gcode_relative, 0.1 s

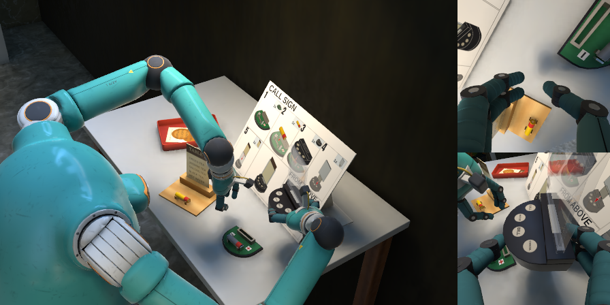R 503 -188 157, 25 83 -49, 96 -29 -1, 71, tips 0 -44 145, 12 44 147, -12 45 147. L 437 -5 79, 25 19 -95, -77 -55 -32, 24, tips 0 21 145, 12 -20 146, -12 -20 146. Base. Camera -204 -968 1134, 44 66 -61, 84 -54 2

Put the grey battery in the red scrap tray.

T1 G91 G1 X0.0 Y0.0 Z0.0 A0.0 B0.0 C0.0 S56.5
T2 G91 G1 X-6.2 Y-13.7 Z-0.2 A-0.6 B0.9 C-3.7 S24.1
